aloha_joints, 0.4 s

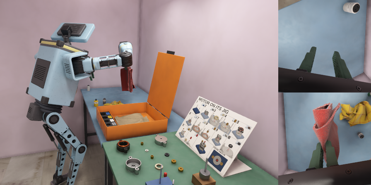R joints 119 38 -80 93 90 -101 -35, 542 -207 351, 17 -1 -99, -99 0 -17, 8. L joints 63 40 -40 122 -133 112 172, 469 245 183, 32 7 -95, 81 50 31, 39. Torso joints 461. Base. Camera -682 -1512 642, 70 65 -28, 69 -72 5
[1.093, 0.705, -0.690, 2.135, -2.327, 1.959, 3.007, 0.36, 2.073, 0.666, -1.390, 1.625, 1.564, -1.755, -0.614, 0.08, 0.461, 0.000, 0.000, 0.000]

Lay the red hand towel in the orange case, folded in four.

[1.095, 0.703, -0.692, 2.134, -2.328, 1.962, 3.008, 0.36, 2.073, 0.668, -1.390, 1.625, 1.564, -1.754, -0.619, 0.04, 0.461, -0.005, -0.018, -0.029]
